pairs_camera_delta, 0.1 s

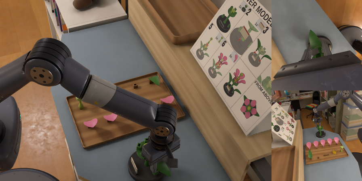R 74 232 1160, 0 68 73, -81 42 -40, 36. Base. Camera 1098, 0 -68 -73

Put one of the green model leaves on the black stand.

position x=+0 y=+3 z=+3 grip=-10 | base forward=+0 left=+0 turn_left=+0.0
